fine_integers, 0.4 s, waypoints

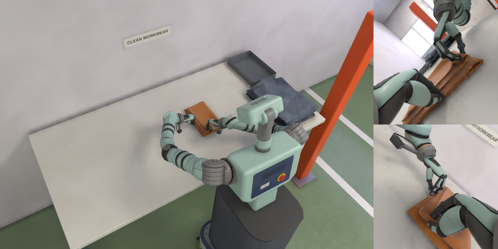R 494 -28 27, 11 19 -98, 98 14 13, 3, tips 14 34 102, 17 49 104, 3 50 104. L 595 26 16, 2 -41 -91, -3 91 -41, 0, tips 10 -39 104, 17 -39 104, 3 -40 105. Base. Camera -558 770 1554, 57 -34 -75, -49 -87 3
49435,-2780,2740,-20054,-23414,-3307,331,1366,3381,10246,1744,4917,10427,312,5027,10430,59480,2580,1621,-588,30620,-6500,0,1045,-3933,10355,1729,-3907,10444,312,-4030,10522,0,0,0

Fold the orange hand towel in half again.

49387,-2633,3201,-20053,-23410,-3304,0,1452,4577,9740,1699,3927,10028,339,4567,10234,59493,2569,1557,-590,30604,-6522,0,1526,-5583,9579,1636,-2785,9970,353,-3449,10210,12,7,0
